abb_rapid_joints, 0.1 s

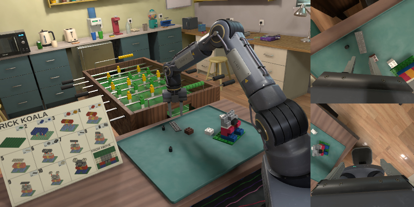R joints 92 -42 96 82 22 95 8, 376 -34 380, 0 0 -100, 0 -100 0, 110. L joints 21 39 -43 74 16 59 -44, 396 594 100, 0 0 -100, 26 -97 0, 40. Torso joints 571. Base. Camera -637 341 642, 86 29 -41, 28 -96 -10
T_ROB_R: MoveAbsJ [91.5,-41.7,96.4,81.6,21.5,94.9,7.6], vmax, fine, tool0;
T_ROB_R: g_MoveTo 110.0;
T_ROB_L: MoveAbsJ [20.7,38.8,-43.2,74.3,15.7,59.3,-44.3], vmax, fine, tool0;
T_ROB_L: g_MoveTo 40.3;
Set_torso [571.5];
Set_base [0.0,0.0,0.0];

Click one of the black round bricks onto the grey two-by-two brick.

T_ROB_L: MoveAbsJ [29.2,43.6,-38.7,64.8,16.4,61.7,-54.4], vmax, fine, tool0;
Set_base [-0.1,-0.1,0.0];
